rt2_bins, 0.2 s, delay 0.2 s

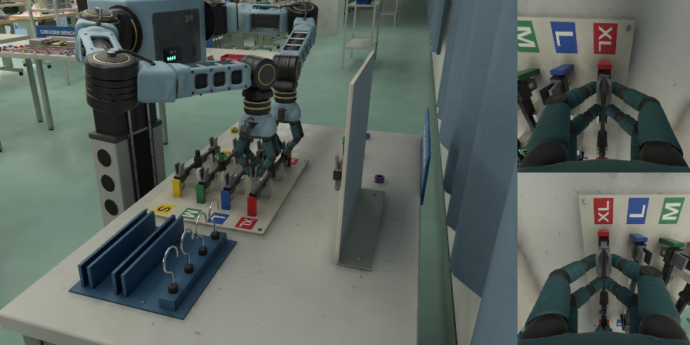R 435 -146 109, 0 0 -100, -99 -17 -1, 9, tips 19 -12 131, 19 13 130, -19 5 128, -19 -7 128. L 396 81 76, 0 0 -100, 98 18 0, 11, tips 18 14 131, 19 -13 131, -19 -10 130, -19 11 130. Base. Camera 895 -1001 523, -43 81 -40, 88 47 0

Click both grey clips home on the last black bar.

0 128 128 120 128 128 128 255 128 128 128 128 128 128 128 128 128 128 128 128 128 128 128 128 128 128 255 128 126 128 128 130 126 128 130 127 128 126 127 128 128 128
